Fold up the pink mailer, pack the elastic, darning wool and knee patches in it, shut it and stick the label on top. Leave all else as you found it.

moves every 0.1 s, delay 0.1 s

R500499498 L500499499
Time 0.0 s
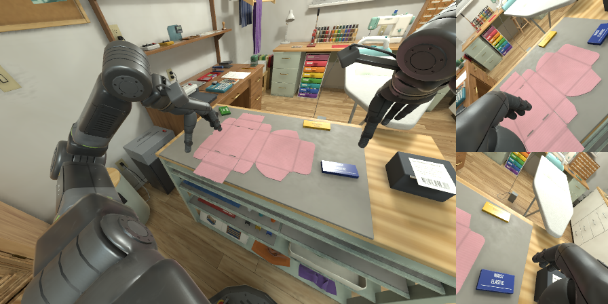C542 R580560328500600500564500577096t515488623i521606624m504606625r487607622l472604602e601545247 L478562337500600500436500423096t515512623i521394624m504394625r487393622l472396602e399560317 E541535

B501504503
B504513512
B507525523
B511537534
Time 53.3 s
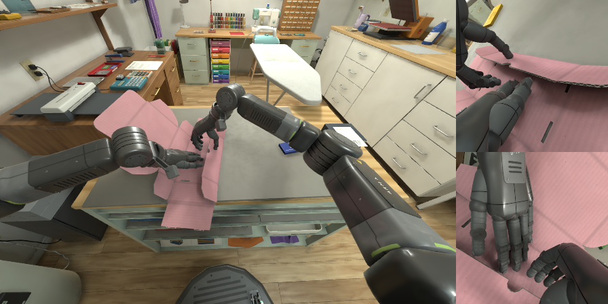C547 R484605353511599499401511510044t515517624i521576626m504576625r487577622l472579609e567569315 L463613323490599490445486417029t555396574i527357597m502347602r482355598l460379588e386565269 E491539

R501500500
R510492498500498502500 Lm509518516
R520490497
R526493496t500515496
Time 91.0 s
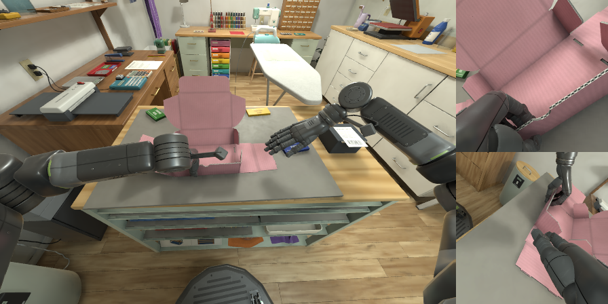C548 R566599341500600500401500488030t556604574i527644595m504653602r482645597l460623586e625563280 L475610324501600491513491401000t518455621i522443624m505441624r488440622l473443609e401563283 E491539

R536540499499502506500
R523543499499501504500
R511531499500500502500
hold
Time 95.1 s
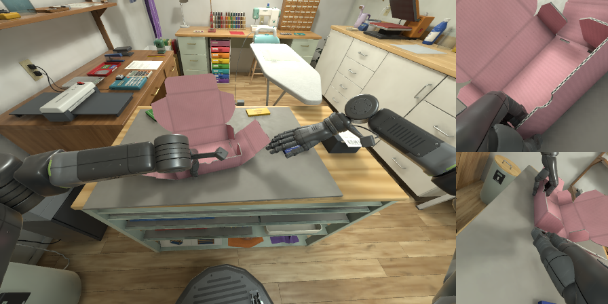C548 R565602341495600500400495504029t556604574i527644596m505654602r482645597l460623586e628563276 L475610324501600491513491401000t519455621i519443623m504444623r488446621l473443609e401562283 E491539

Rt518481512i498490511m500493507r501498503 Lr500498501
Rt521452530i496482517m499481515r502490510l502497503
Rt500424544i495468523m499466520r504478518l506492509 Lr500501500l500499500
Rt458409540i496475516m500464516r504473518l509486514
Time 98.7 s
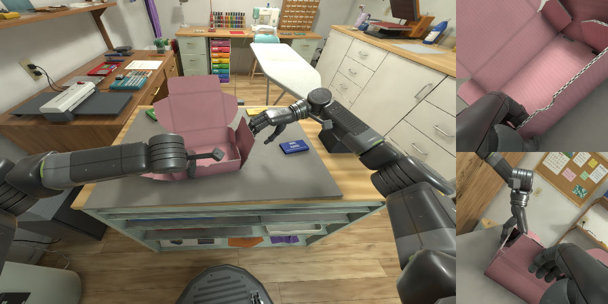C548 R530592351450586488416449480059t515509624i521584625m504584625r487584622l472587609e606573297 L474610321502599488512487402000t517455621i519443623m504443623r488444622l473444609e399562281 E491539

R460497490498500508500t500501500m500499500
R468502492t500502500r500499500l500499500e492506503
R475505493t500505500i500498500m500499500 Lr500498500l500499500
R475506494t500502500i500501500r500498500l500499500
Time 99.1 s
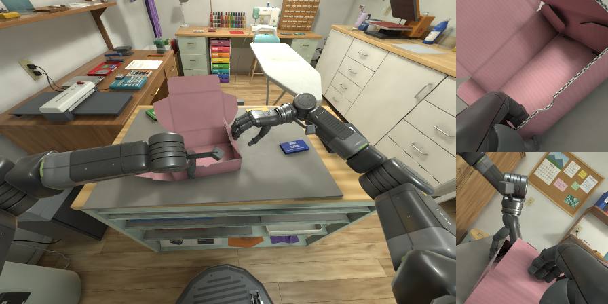C548 R516591348443581486421441482056t515510624i521580625m504582625r487584622l472585609e602577298 L474610321502599487512487402000t517455621i519443623m504443623r488445622l473444609e399562281 E491539

R477510494501500496500
R482513495502500493500i500503501 Lt497470481m500505498r500506497l500501500
R489510497502500494500
Rm500503501 Lm501506498r500504499
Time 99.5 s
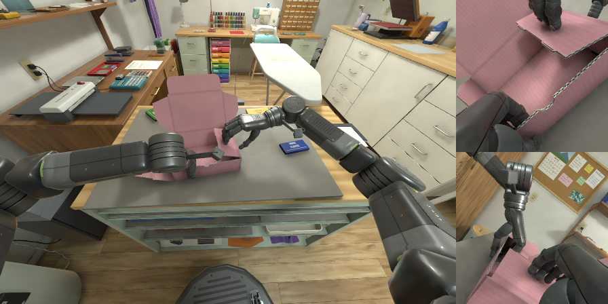C548 R509594346446583487419444481053t515512624i521582625m504580624r488583622l473585609e599578300 L474610321502599487512487402000t517455621i519443623m504443623r488444622l473443609e399562281 E491539

Ri500499500m500504502
Lm501506497r501502500l499499500
Rm499505503 Lr501500500
hold
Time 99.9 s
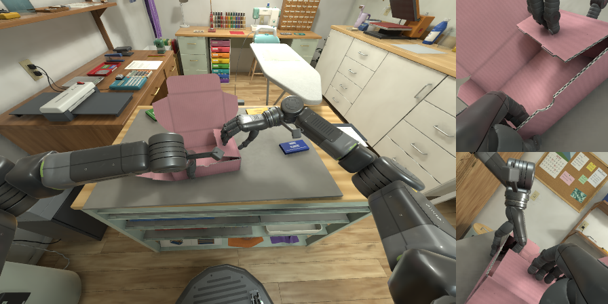C548 R508595346447584488419445481054t515512624i521582626m504580624r488583622l472584609e599578300 L474610322502599487512487402000t517455621i519443623m505443623r488445622l473444609e399562281 E491539

Rm499505502
Lr500502499
hold
Rm500503501 Lt495474484i501518492m500505498
L498506498t497480490i501516494m500504499r500501500
Rm500501501 L497505498t497490496i501507498m500502500
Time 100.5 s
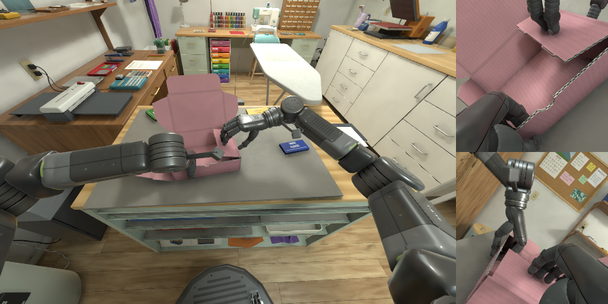C548 R508595346447584488419445481055t515512624i521582626m504584626r488583622l472584609e599578300 L474610322502599487512487402000t517455621i518443623m505443623r488445622l472443609e399562281 E491539

L497504498t501500500i501500500m501500500r500499500
Lt500501500i500498500m500499500l500499500
Rm501500501 L498503498t500499499i500499500m500500499
Rm501499501 Lt499499499m500499500r500499500
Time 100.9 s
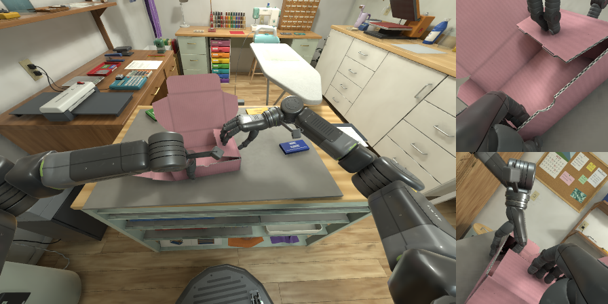C548 R508595346447584488419445481056t515512624i521582626m504584626r488583622l472584609e599578300 L474610322502599487512487402000t518457622i519443623m505443624r488444622l472443609e399562281 E491539

L498501498t499500499i500497501m500498500r500498500l500497500
L499497498t498511501i500489502m500491501r500491500l499490500
Rm500498501 L499490497t498511502i501490502m500495501r500493500l500492500
Rm500498500 L499485497t498516502i501484502m500491501r500490500l500491500
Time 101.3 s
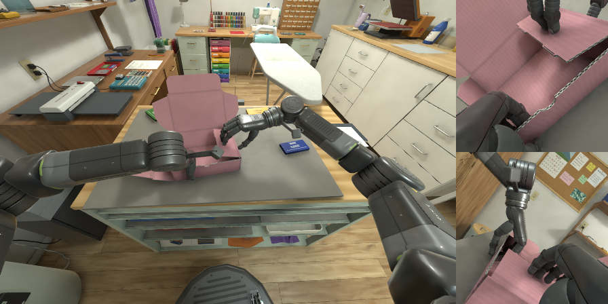C548 R508594346446584488419445481055t515512624i521582626m504584626r488583622l472584609e599578300 L474609321502599486512485402010t517462622i519437624m505437624r488439622l472437609e399562281 E491539

L500482498t499508502i502493501m499498501r500496500
L500482498t499509501i501493500m499493500r500492500l500492500
Rm500498500 L500481498t500503501i501501500m500498501r500497500l500496500
L494471499499499498500t500505500i500499500m500495500r500495500l500495500e496483498
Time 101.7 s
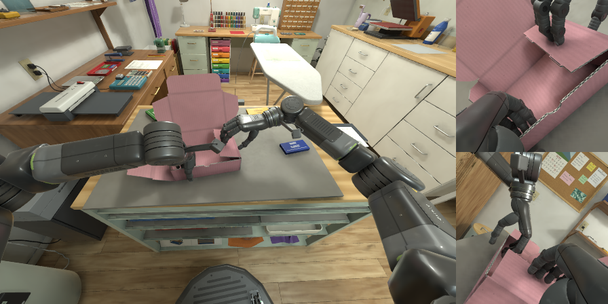C548 R508595346447584488419445481055t515512624i521582626m504583625r488583622l472584609e599578300 L474603320502599486512485402031t515475624i521426625m504431625r488431622l472428609e400559281 E491539

Rm500497500 L486456500499498496500i500501500e488477492
L476452503498495491500t500503500i500501500e477481483
L469460505497492486500e472492476
Rm500496500 L465473508496490483500e467502470
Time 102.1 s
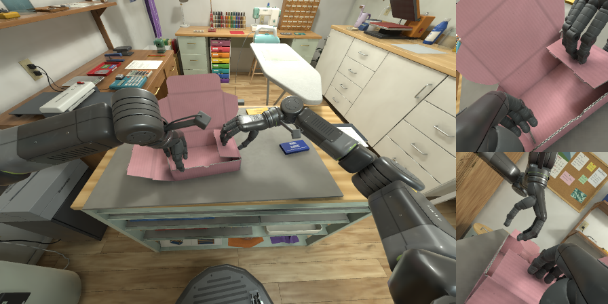C548 R508595346447584488419445481055t515512624i521582626m504583625r488583622l472584609e599578300 L470589321508599485514484402036t515478624i521427625m504428625r488427622l472425609e395552278 E491539

L465483510496490482500
L466491512496490481500
L466495514496490481500
Rm500496500 L467497516496490482500
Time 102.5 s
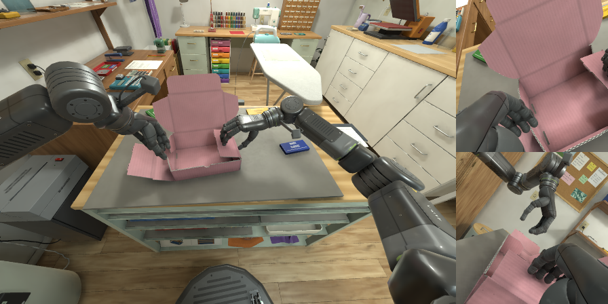C548 R508595346447584488419445481055t515512624i521582626m504582625r488583622l472584609e599578300 L456581325537591482523473407036t515479624i521428625m504428625r488427622l472425609e384554267 E491539

L468497519496489482500
L469498523497489482500
L470500526497489482500
Rm501496500 L470502528496490482500
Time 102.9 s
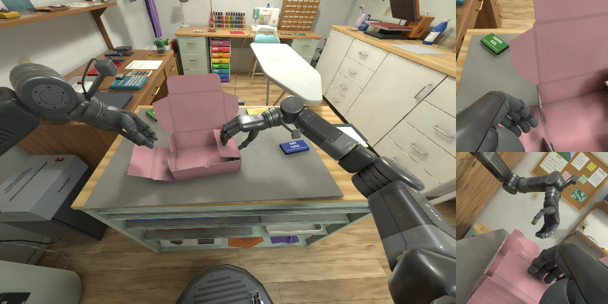C548 R508595346447584488419445480055t515512624i521582626m504582625r488583622l472584609e599578300 L444580334560578485528462412036t515479624i521428625m504428625r488427622l472425609e378559258 E491539

L471503531496490482500
L472504534496490482500
L473506538497489482500e508509511
L476511542497490484500e513507518
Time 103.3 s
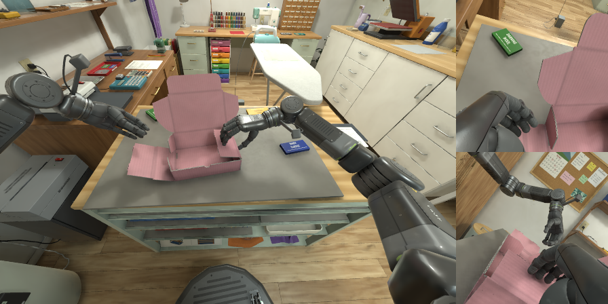C548 R508595346447584488418445481055t515512624i521582626m504582625r488583622l472584609e599578300 L434580345578562490528451417036t515479624i521428625m504428625r488427622l472425609e379563258 E491539

L482517547498492487500
L501520545498495492500
L524519539499497496500
Rm500496500 L544511528
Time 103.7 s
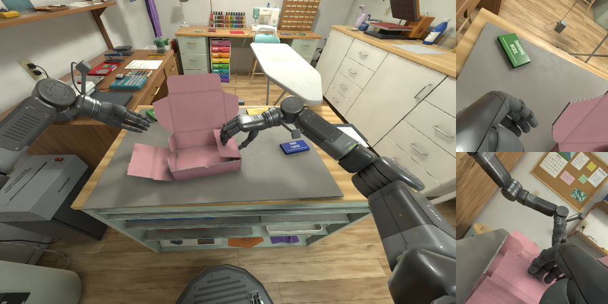C548 R508595346447584488418445481055t515512624i521582626m504582625r488583622l472584609e599578300 L429587364589546497527443423036t515479624i521428625m504428625r488427622l472425609e386566267 E491539

L555503517
L546495502503499502500
L529489489506500502500
L512488481511500503500
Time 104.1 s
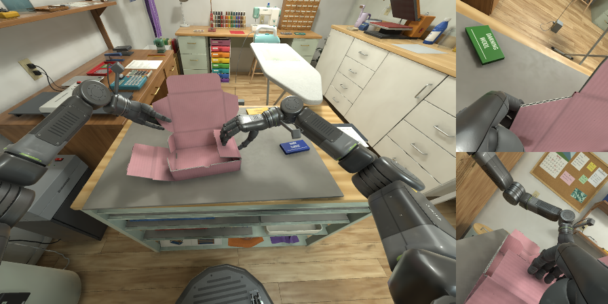C548 R508595346447584488419445480055t515512624i521582626m504582626r488583622l472584609e599578300 L447588370588547498528445422036t515479624i521428625m504427625r488427622l472425609e394568275 E491539

Rm500495499 L505491481514500503500e479503478
L503493482516500503500
L504494483516500503500
L504495482516500503500
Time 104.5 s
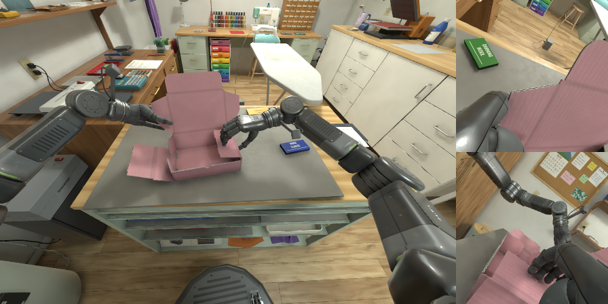C548 R508595346447584488418446480054t515512624i521582626m504581625r488583622l472584609e599578300 L450585363586550508530462413036t515479624i521427625m504427625r488427622l472425609e387569267 E491539

Rm500498500 L504496482516500504500
L504497483516501504500
L504498483516501503500
Rm500498500 L504499482517500503500
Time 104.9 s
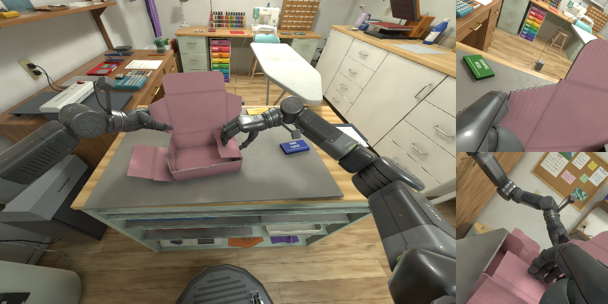C548 R508595346447584488418446480054t515512624i521582626m504581625r488583622l472584609e599578300 L451583358584552518531483406036t515479624i521427625m504427625r488427622l472425609e381571259 E491539

L504500481517500504500
Rm500499500 L504499485513500503500
hold
hold
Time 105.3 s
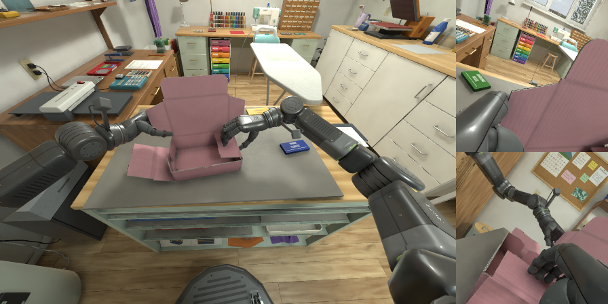C548 R508595346448584488418446480054t515512624i521582626m504581625r488583622l472584609e599578300 L452584352581551529531503405036t515479624i521427625m504427625r488427622l472425609e378575251 E491539

Li501501500
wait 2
Li499500500
L501499499i499500500
Rm500499500 L502499498
hold
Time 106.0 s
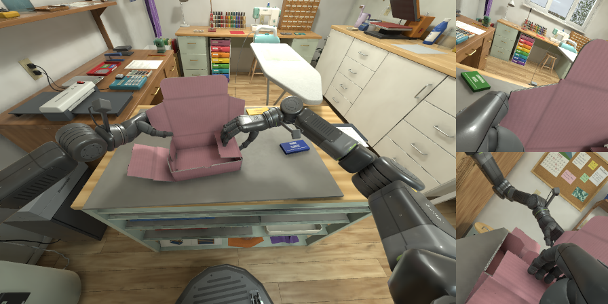C548 R508595346448584488418446480054t515512624i521582626m504581625r488583622l472584609e599578300 L452584352581550529531503405036t515479624i521428625m504427625r488427622l472425609e377575250 E491539

L501499499
hold
Rm499499500
R500500499500500498500t500501500m500499500r500499500l500499500
R499502499501500494500t500506500i500497500m500498500
R497504498502500490500t500513498i500494499m500496499r500497500l500498500
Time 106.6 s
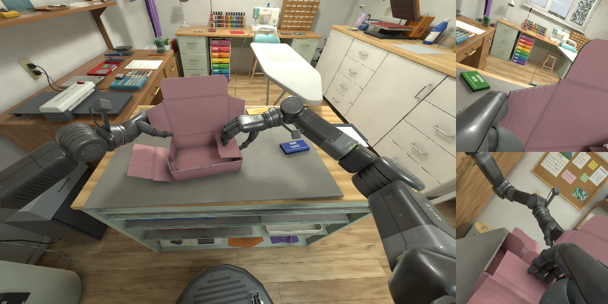C548 R508595346448584488418446480054t515512624i521582626m504582625r488583622l472584609e599578300 L453584352581550529531503405036t515479624i521427625m504427625r488427622l472425609e378575250 E491539

R496505498503499488500t501521496i500489498m500493499r500498500
R497506498503499488500t501521496i500488498m500492499r500493500l500493500
R497506498503500487500t501514498i500491499
R497507498503500486500t500505500i500495500r500493500l500493500
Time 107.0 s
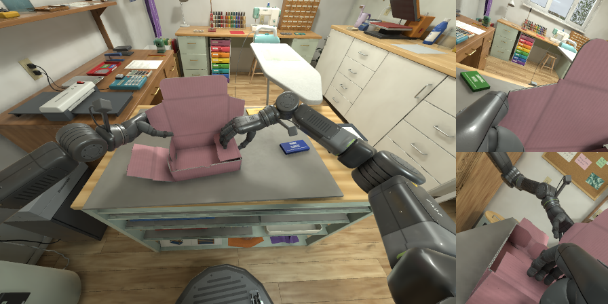C548 R508597346459591490412458479042t515521623i521577625m504579625r488580622l472582609e598574302 L453584352581550529531503405036t515479624i521427625m504427625r488427622l472425609e377575250 E491539

R497507498503500486500t500499500i500499500m500498500
R498507498503499488500e493487507
R499508499503500489500
R500507499503500489500t500503500i500498500m500498500r500497500l500497500
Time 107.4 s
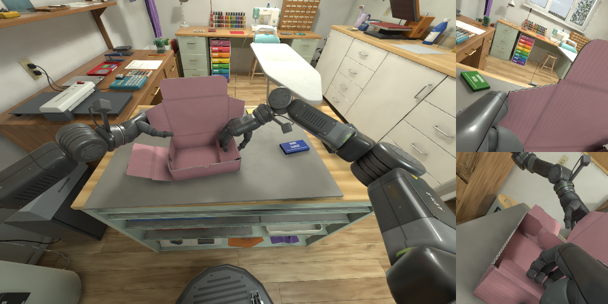C548 R508600346478597494405477477035t515523623i521573625m504575624r488572622l472574609e596569305 L453584352582550529532503405037t515479624i521427625m504427625r488427622l472425609e378575250 E491539

R500506499503500489500 Li501501500
R500507499502500489500r500499500
R500510498502500488500t500503500i500497500m500498500r500499500l500498500
R500511498502500488500l500498500
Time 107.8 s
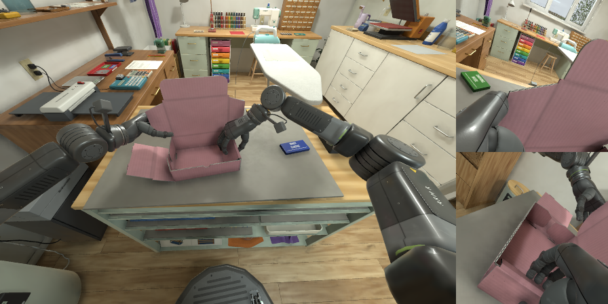C548 R508603346492600498403492477032t515525623i521572624m504573624r488570622l472572609e593566307 L453584352581550529531503405036t515479624i521427625m504427625r488427622l472425609e378575250 E491539

R501507499502500492500m500498500
R503503499501500495500t500504499i500497500m500498500r500499500l500498500
R504500500501500497500t500505499i500497500m500497500r500499500 Li499500500
R503499500i500496500l500498500
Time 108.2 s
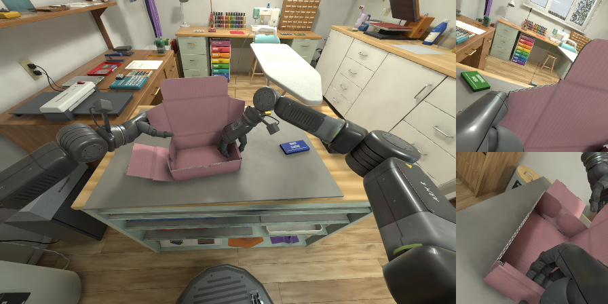C548 R509606346504600501403504477029t515527623i521570625m504571624r488570622l472570609e591564308 L453584352581550529531503405036t515479624i522428625m504427625r488427622l472425609e378575250 E491539

R503499500501500498500t500505500i500495500m500497500r500499500
R503499500t501506499i500495499m500497500r500498500
R503498500501500498500t501508499i500494499m500496500l500498500
R503499499t501509497i500493498m500495499l500497500
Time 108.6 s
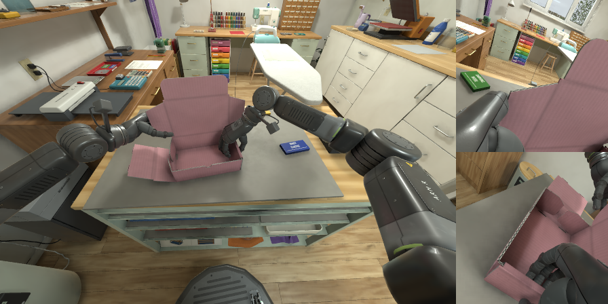C548 R510606346507600502403507477024t515530623i521568625m504569625r488568622l472568609e591563309 L453584352581550529531503405036t515479624i521427625m504427625r488427622l472425609e378575250 E491539

R502498499500500499500t501510498i500493499r500498499
R501499499500500499500t501511497i499492498m500495498
Rt501512497m500495499
Rt501514496i499491498m500494499l501498500
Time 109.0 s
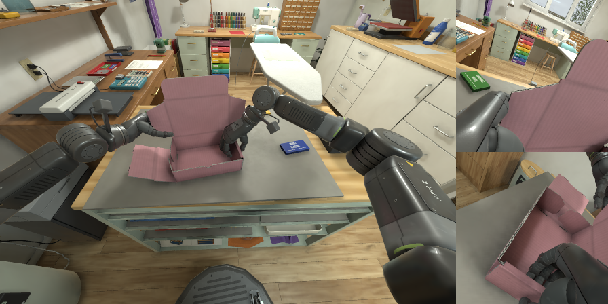C548 R510606347508600502403508477020t516531623i521566625m504567625r488567621l472565609e591563309 L453584352581550529531503405036t515479624i521427625m504427625r488427622l472425609e378575250 E491539

Rt501515496i500490498
Rt502516495i500489498m500494498r500499500
Rt502518494i500488497m500493498l500499500
Rt502520493i500487496m501492497l500498500
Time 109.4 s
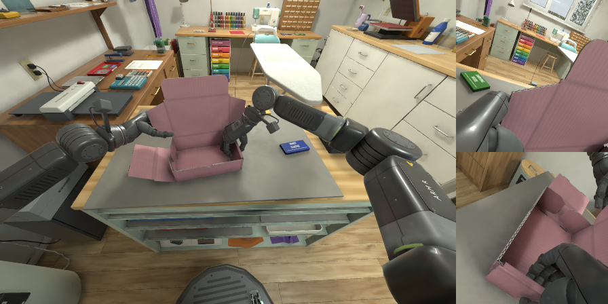C548 R510606347508600502403509477019t515532624i521565625m504566625r488566621l473563609e591563309 L453584352581550529531503405036t515479624i521427625m504427625r488427622l472425609e378575250 E491539

hold
Rt502522492i499487496m501492497r500498500
hold
Rt502522491i499486495m500492497
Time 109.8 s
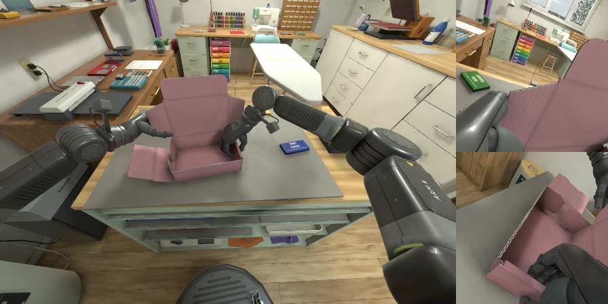C548 R510606347508600502403509477016t516534623i521564625m505565625r488565621l473562609e591563309 L453584352581550529531503405036t515479624i521427625m504427625r488427622l472425609e378575250 E491539

Rt503522491i499486495m500492497r500498500
Rt503522491i500486495m500492497r500498500l500499500
Rt503522491i499486495r500498500
R500498499i500486495m500494498r500498500l500498500
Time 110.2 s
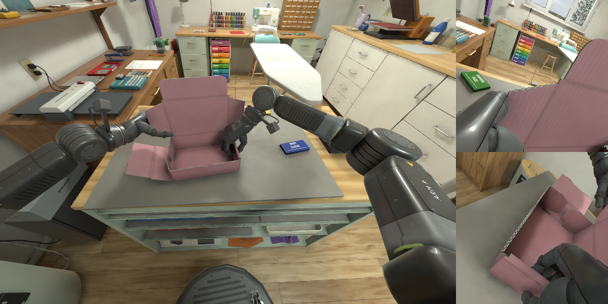C548 R511606347509600502403509477004t516540621i521560624m504560623r488563621l473561609e591563309 L452584352581550529532503405037t515479624i521427625m504427625r488427622l472425609e378575250 E491539

Rt501515494i499489497m500495499l500499500
Rt500505498i500496499m500499500r500501500l500501500
Rt500499500i500501500m500501500 Li501501500
Ri500502500m500502500r500503500l500503500
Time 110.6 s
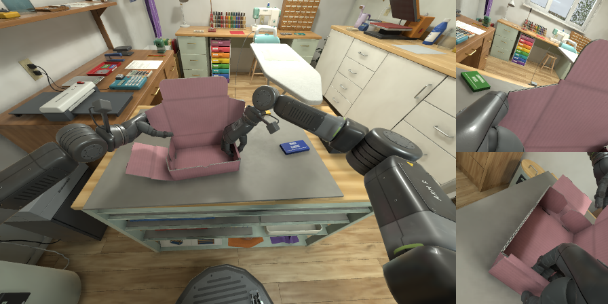C548 R511606346508600502403509477005t516539622i521560624m504560624r488562621l473560609e591563309 L452584352581550529532503405037t515479624i521427625m504427625r488427622l472425609e378575250 E491539

Rt500499500i500502500m500502500r500503500l500503500
Ri500502499m500502499
Rt500500499
Ri500500499
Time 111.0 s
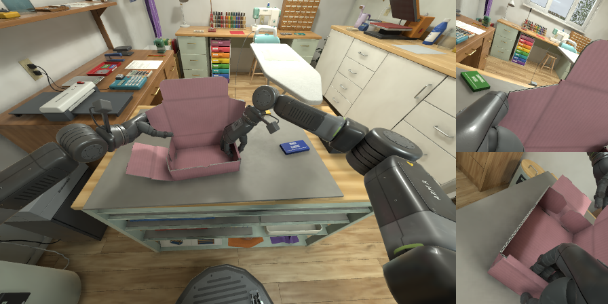C548 R510606347508600502403509477010t516537622i521562624m504563624r488565621l472564609e591563309 L453584352581550529531503405036t515479624i522428625m504427625r488427622l472425609e378575250 E491539

Rt499494502i500502502m500501502r500499501l500496500 Li499501500
Rt499493502i500501502m500499502r500497501l500494500
Ri500500502r500496501
Ri500496500m500496500r500495500l500494500
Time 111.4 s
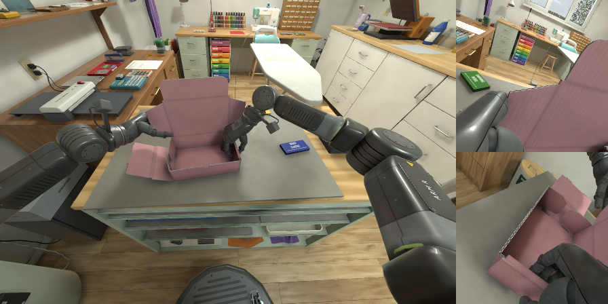C548 R510606347508600502403509477016t515533623i521564625m504564625r488564622l472561610e591563309 L453584352581550529531503405036t515479624i521428626m504427625r488427622l472425609e378575250 E491539

Rt500498501i500495500m500495500r500494500l500494500
Ri500494500r500494500
Ri500495500m500496500r500494500l501499499 Li500499500
Ri500494500m500495500r500494500
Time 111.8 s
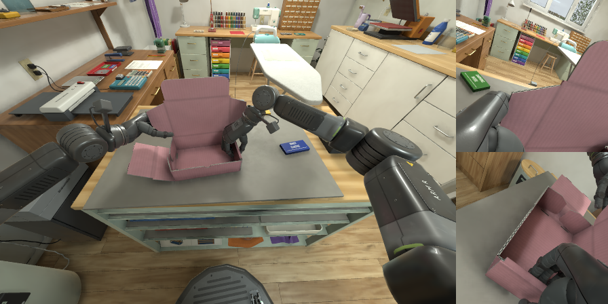C548 R510606347509600502403509477014t515529625i521559626m504558625r488557622l472553610e591563309 L453584352581550529531503405036t515479624i521428626m504427625r488427622l472425609e378575250 E491539

Ri500494500r500495500l500501500
Ri500494500m500495500
Rt500504499i500498499m499500500r500498499l500501500
Rt502520494i499491496m500496498r500496499l500499500
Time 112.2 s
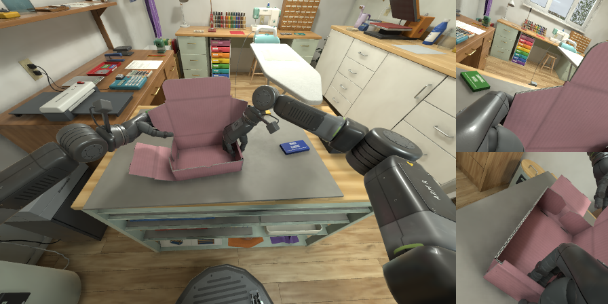C548 R510606347509600502403509477009t515528625i521553626m504553625r487552622l472555609e591563309 L453584352581550529531503405037t515479624i521427626m504427625r488427622l472425609e378575250 E491539

Rt504535486i499484492m500493496l500498499
Rt505542478i498478488m501490494r501494497
Rt505540479r502491496
Rt506540479i502476488m501489494 Li500501500
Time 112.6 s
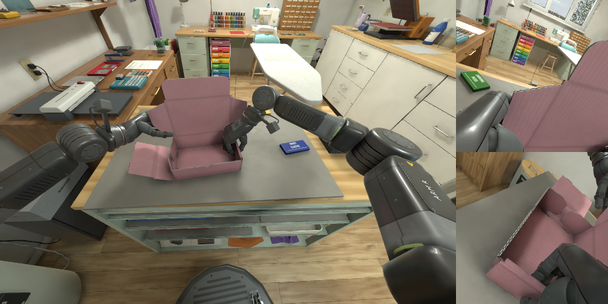C548 R510606347508600502403509476003t514533624i517552625m504552624r487551622l472553609e591563309 L453584352581550529531503405037t515479624i521427626m504427625r488427622l472425609e378575250 E491539

Rr502492496
Ri498477488
Rm502490495
hold
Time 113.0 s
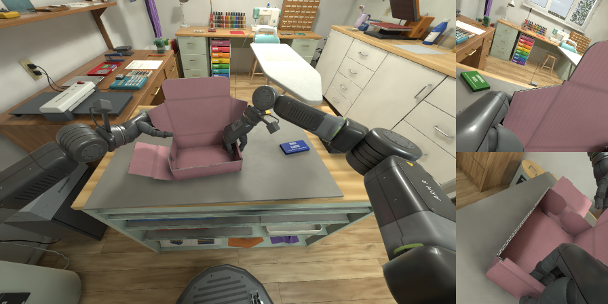C548 R510606346508600502403509476003t515533624i521551625m503552624r488551622l472552608e591563309 L453584352581550529531503405037t515479624i521427626m504427625r488427622l472425609e378575250 E491539

hold
hold
R502499499
hold
hold
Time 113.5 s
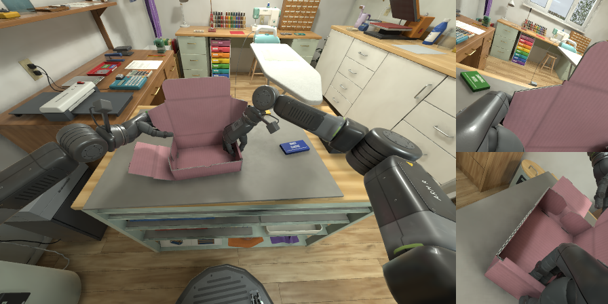C548 R511606346508600502403509476003t516533624i521551625m505552624r488551622l472552608e591563309 L453584352581550529531503405037t515479624i521427626m504427625r488427622l472425609e378575250 E491539

hold
R501501500 Li501501499
R501504499
R501507499
R501509499500500500500 Li500501500
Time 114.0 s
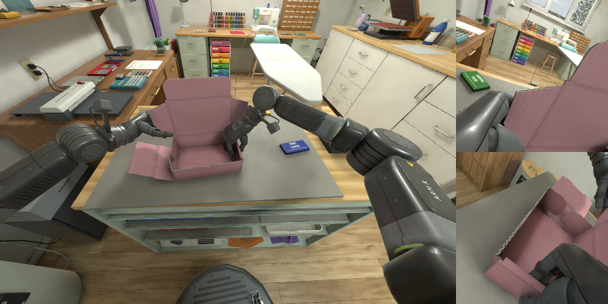C548 R511606347508600502403508476003t516533624i521551625m505551624r488551622l472552608e591563309 L453584352581550529531503405037t515479624i522427625m504427625r488427622l472425609e378575250 E491539

R501509499
Rt502531487i498483492m500493496r500495497 Li499502500
R501508499499501500500t500511497i499494498m500498499r500498499
R502507499499501501500t500499500i500501500m500501500r500501500
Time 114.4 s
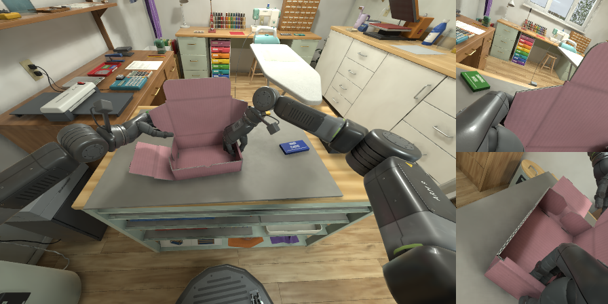C547 R511607347508600503403508476003t516533624i521551625m505551624r488550622l472552608e591563309 L453584352581550529531503405037t515479624i521427625m504427625r488427622l472425609e378575251 E491539

R502506498t500499500i500502500m500502500r500502500l500502500
R503504498499501502500t500501500i500501500m500501501r500501500l500501500
R503499498500502502500t500501500m500501500r500501500l500502500
R503496498500502502500t500497499i500503500m500504500r500504500l500504500 Li500500501
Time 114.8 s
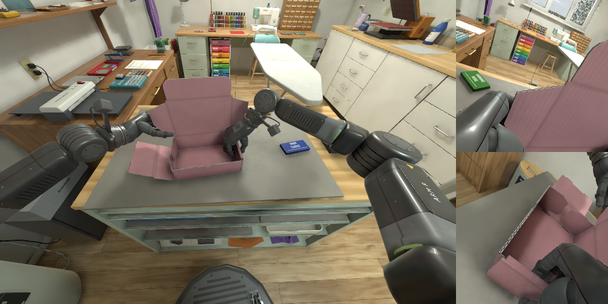C548 R511608346506600501403506478008t516531624i521553626m505553625r488552622l472554608e592564308 L453584352581550529531503405036t515479624i521428625m504427625r488427622l472425609e378575250 E491539

R502496497500502502500t500494499i500512499m500511500r501514500l499511500 Li500499500
R501496498i500514499l499510501 Li500499500
Rt500498501i500509500r500509500l500509501
R500498499500500501500t500503501i500502501r499502500
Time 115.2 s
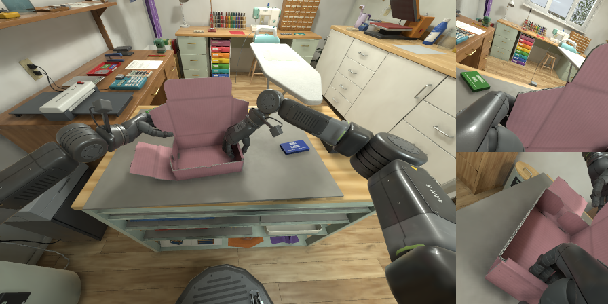C548 R511607346504600501402504480023t516525624i521565625m505563625r488565622l472564609e594565307 L453584352581550529531503405036t515479624i521428625m504427625r488427622l472425609e378575250 E491539

R500499499
Rm499500500
hold
R502487499500501499500
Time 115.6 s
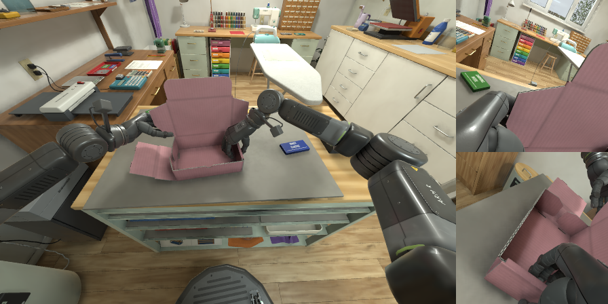C548 R511607346503600501402503480021t516529625i521564626m505564625r487565622l472567609e594565307 L453584352581550529531503405036t515479624i521428625m504427625r488427622l472425609e378575250 E491539

R504465499500503498500e502480502
R504452499501508498500e505473501
R503457499501514499500
R502471499501518500500t499495500i500505500m500505501r500505500l500506500
